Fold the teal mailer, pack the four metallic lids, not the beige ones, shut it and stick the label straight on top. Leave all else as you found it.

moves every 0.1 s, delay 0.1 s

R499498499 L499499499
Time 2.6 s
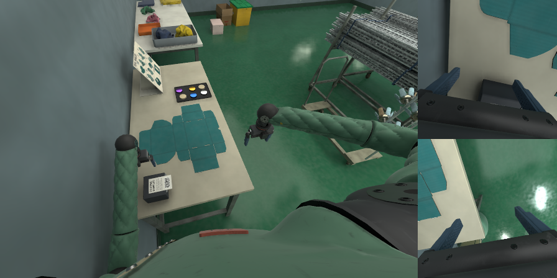C553 R563677382500600500597500525110e666595315 L411694351500600500597500525110e424681233 E486553

E491499
E468495
E434491
E400486
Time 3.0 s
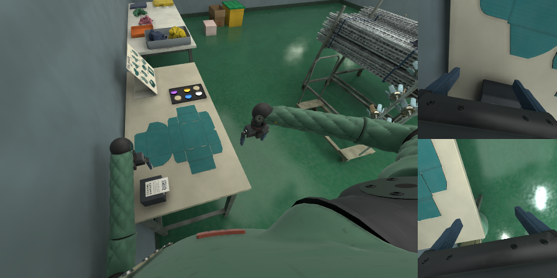C552 R553678386500600500595500531110e660596325 L403694345500600500595500531110e424681228 E482552

E373482
E359480
E361480
E378483
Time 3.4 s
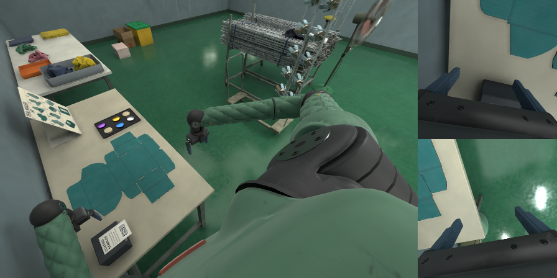C547 R461679389500600500562500578110e583597398 L358696272500600500562500578110e440683186 E449548

E407487
E444492
hold
hold
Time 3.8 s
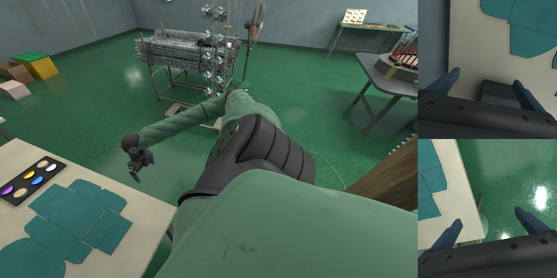C545 R415680369500600500536500593110e529598415 L353696227500600500536500593110e457683170 E431545

hold
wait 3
E497498
E481484
E457465
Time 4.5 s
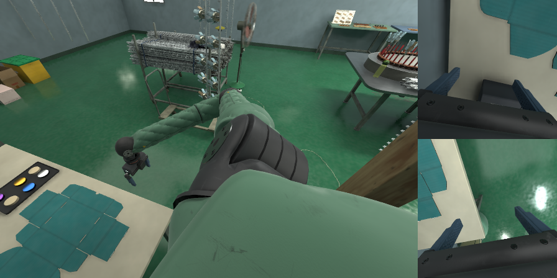C544 R411680366500600500533500594110e525598415 L353697223500600500533500594110e459684169 E430545

E439449
E439450
hold
hold
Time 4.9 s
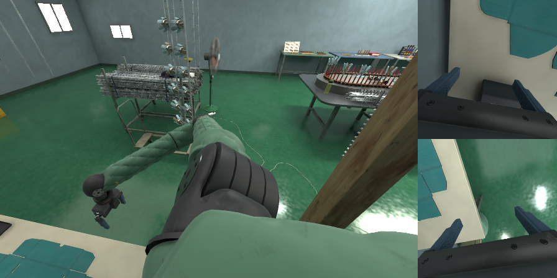C535 R387683345500600500514500599110e489601415 L357700193500600500514500599110e472687160 E418536

hold
hold
hold
hold
hold
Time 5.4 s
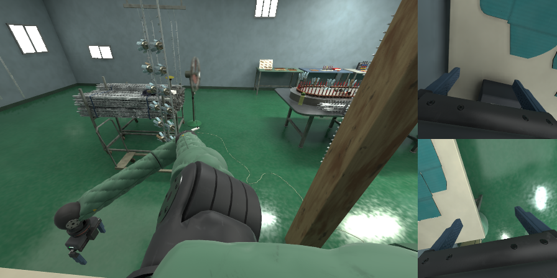C531 R379684335500600500507500600110e475602413 L361701181500600500507500600110e477688157 E414532

E503501
E519504
E546510
E580517
E612524
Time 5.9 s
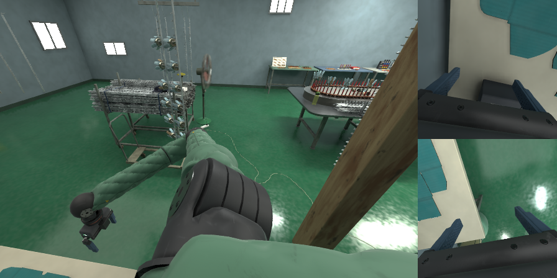C533 R396683352500600500522500598110e502602414 L355700203500600500521500598110e467687162 E423534

E637530
E652533
E657534
E649532
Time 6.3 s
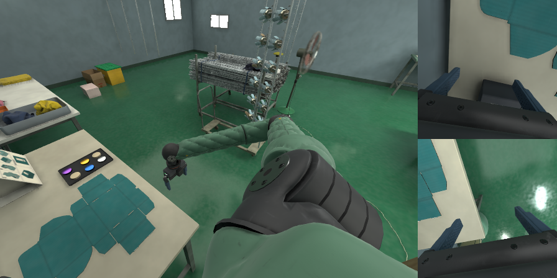C540 R470681389500600500567500574110e593599390 L361698279500600500567500574110e438685188 E452540

E631528
E604522
E569515
hold
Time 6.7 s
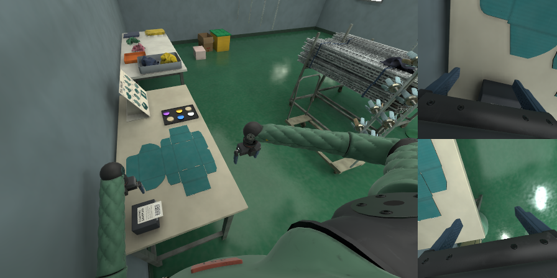C546 R555679383500600500596500530110e662597322 L405696345500600500596500530110e424683227 E483547

hold
hold
hold
hold
hold
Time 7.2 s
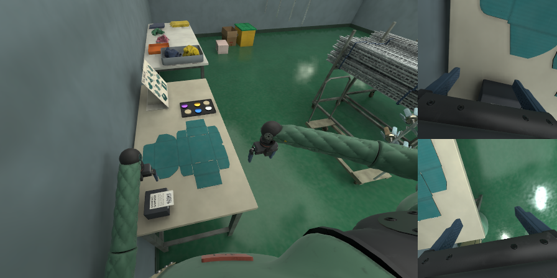C548 R567679378500600500598500521110e668597308 L414696353500600500598500521110e424683234 E488548

hold
B500498500
B500493500
B500486500
B501479500
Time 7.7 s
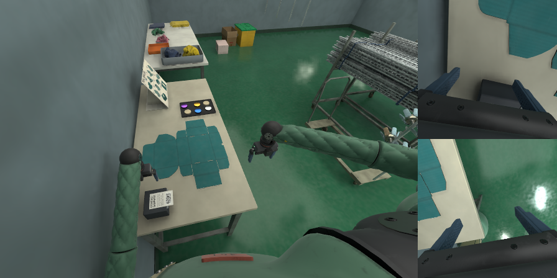C547 R568679378500600500598500521110e670597308 L415696353500600500598500521110e426683234 E488548

B501472500
B501466500
B501460500
B502456500
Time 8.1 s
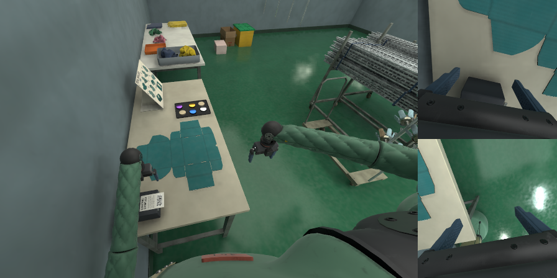C547 R568679379500600500598500521110e668597307 L415696353500600500598500521110e423683234 E488548

B502453500
B502450500
B502448500
B502446500
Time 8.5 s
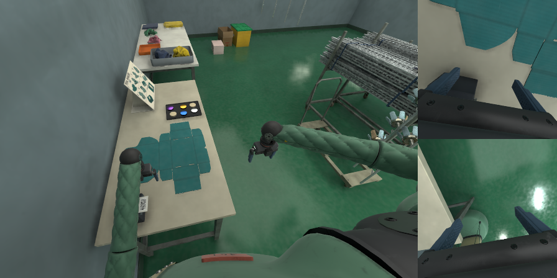C548 R568679378500600500598500521110e666597307 L415696353500600500598500521110e422683233 E488548

B501448500
B501449500
R499498498 B501453500
B502456500
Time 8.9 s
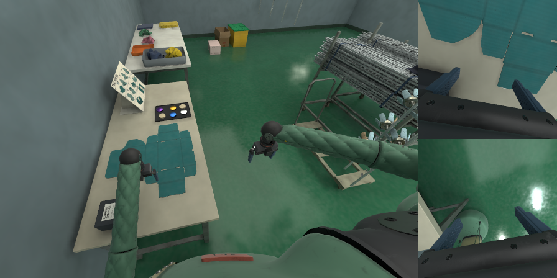C548 R567679378500600500598500521110e668597308 L414695353500600500598500521110e423683234 E488548

B502460500
B501464500
B501470500
B501478500
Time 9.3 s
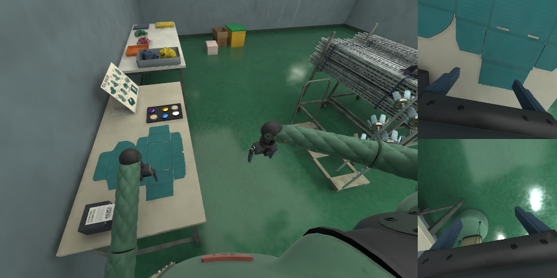C548 R567679378500600500598500521110e666597307 L414696353500600500598500521110e422683233 E488548

B500485500
B500492500
hold
B500498502
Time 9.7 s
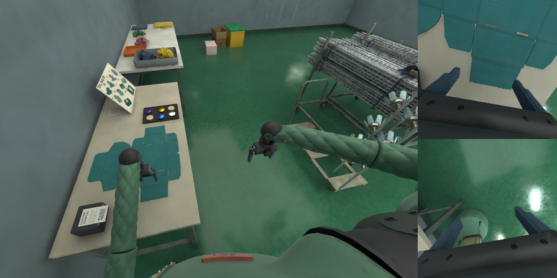C548 R566679378500600500598500521110e667597308 L413696352500600500598500521110e423683234 E488548

B500496504
B501494506
B502492508
B502489510
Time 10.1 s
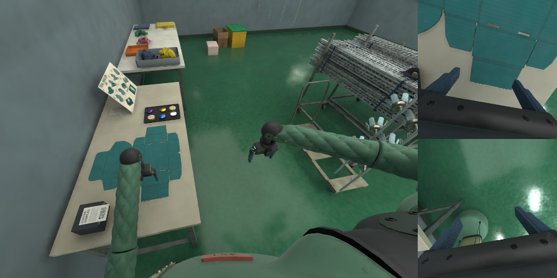C547 R568679378500600500598500521110e669597307 L415696353500600500598500521110e425683234 E488548

B502486511
B502484513
B503482515
B503481517
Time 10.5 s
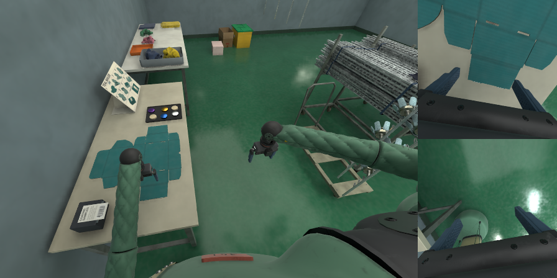C547 R568679378500600500598500521110e669597308 L415696353500600500598500521110e424683234 E488548

L500499499 B503479518
B504476520
B504474522
B504472524
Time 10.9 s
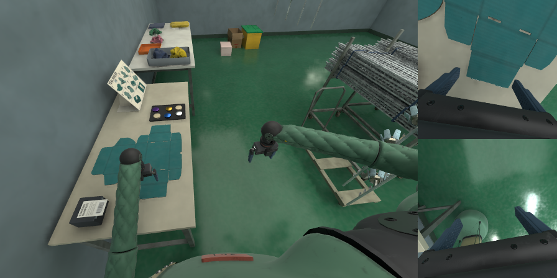C547 R568679378500600500598500521110e669597308 L415696353500600500598500521110e425683234 E488548

B505470526
B505468527
B506466529
B506465529
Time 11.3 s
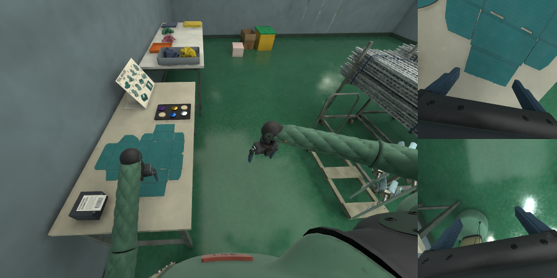C547 R568679378500600500598500521110e669597308 L415696353500600500598500521110e424683234 E488548

B506462532
B506462533
B507460534
B507458535
